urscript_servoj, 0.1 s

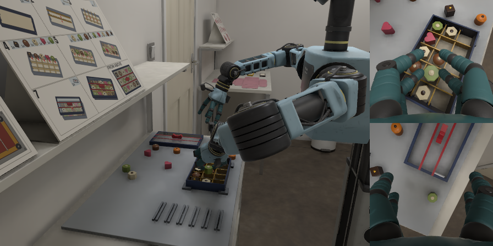R joints 105 86 -116 122 -101 56 -76, 462 -314 944, 38 18 -91, 42 -91 0, 112, tips 19 -66 131, 19 66 131, -19 66 131, -19 -66 131. L joints 84 55 -115 128 -134 25 -61, 400 32 900, 31 -66 -68, -91 -42 0, 21, tips 19 19 131, 19 -19 131, -19 -20 131, -19 20 131. Torso joints 711. Base. Camera 250 999 1364, 22 -92 -32, -97 -23 1
servoj([1.8398, 1.4971, -2.0277, 2.1283, -1.7563, 0.9729, -1.3326]) # right
rq_move(0) # right
set_thumb([0.019, -0.066, 0.131]) # right
set_index([0.019, 0.066, 0.131]) # right
set_middle([-0.019, 0.066, 0.131]) # right
set_ring([-0.019, -0.066, 0.131]) # right
servoj([1.4678, 0.9665, -2.0037, 2.2374, -2.3421, 0.4323, -1.0719]) # left
rq_move(206) # left
set_thumb([0.019, 0.019, 0.131]) # left
set_index([0.019, -0.019, 0.131]) # left
set_middle([-0.019, -0.020, 0.131]) # left
set_ring([-0.019, 0.020, 0.131]) # left
set_torso([0.711])
set_base([0.000, 0.000, 0.0000])

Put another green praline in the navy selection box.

servoj([1.4616, 0.9707, -2.0029, 2.2359, -2.3483, 0.4220, -1.0716]) # left
rq_move(207) # left
set_index([0.019, -0.019, 0.132]) # left
set_middle([-0.019, -0.012, 0.129]) # left
set_ring([-0.019, 0.011, 0.129]) # left
set_base([0.000, 0.000, 0.0001])
